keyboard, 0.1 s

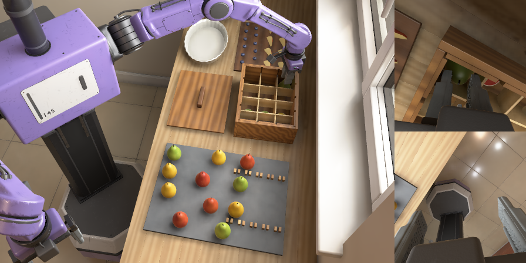R -301 806 245, 0 100 0, -80 0 -60, 94. L 329 1116 992, 0 100 0, 16 0 -99, 23. Base. Camera 1205, -1 83 56, 100 1 0

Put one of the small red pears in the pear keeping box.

L> r2
